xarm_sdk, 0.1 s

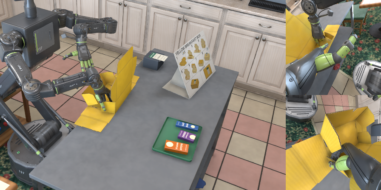R 560 -106 848, 51 -22 -83, -33 84 -42, 0, tips 17 39 125, 21 53 119, 6 48 108, -16 127 113, -30 108 100. L 295 42 945, -23 -2 -97, -81 56 18, 91, tips 116 -43 47, 27 -145 95, 4 -153 102, -18 -145 97, -38 -123 85. Base. Camera 1255 -1318 1946, -30 76 -58, 90 42 8
right.set_servo_cartesian([559.9, -105.5, 847.7, -153.2, 20.8, -148.3])
right.set_gripper_position(0)
right.move_thumb(17.0, 38.6, 124.6)
right.move_index(21.2, 53.2, 119.4)
right.move_middle(5.7, 48.2, 107.6)
right.move_ring(-15.8, 127.0, 112.5)
right.move_little(-29.6, 107.7, 100.2)
left.set_servo_cartesian([295.3, 42.0, 944.7, 169.5, -8.0, -123.1])
left.set_gripper_position(807)
left.move_thumb(115.8, -43.1, 47.0)
left.move_index(27.3, -145.3, 95.0)
left.move_middle(3.8, -153.1, 102.2)
left.move_ring(-17.9, -144.6, 97.0)
left.move_little(-38.1, -123.2, 85.0)
base.move(0.0, 0.0, 0.0)

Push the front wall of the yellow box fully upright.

right.set_servo_cartesian([560.4, -111.7, 832.5, -149.9, 17.5, -147.4])
right.move_thumb(8.8, 61.2, 115.6)
right.move_index(20.7, 44.8, 115.0)
right.move_middle(4.5, 42.9, 108.3)
right.move_ring(-8.2, 129.0, 111.1)
right.move_little(-29.6, 107.7, 100.3)
left.set_servo_cartesian([267.9, 25.0, 925.6, 165.4, -9.0, -118.5])
left.set_gripper_position(801)
left.move_index(27.4, -145.4, 95.2)
left.move_middle(4.2, -152.9, 102.8)
left.move_ring(-18.0, -145.4, 96.3)
left.move_little(-38.1, -124.0, 84.2)
base.move(-0.1, 0.0, 0.0)
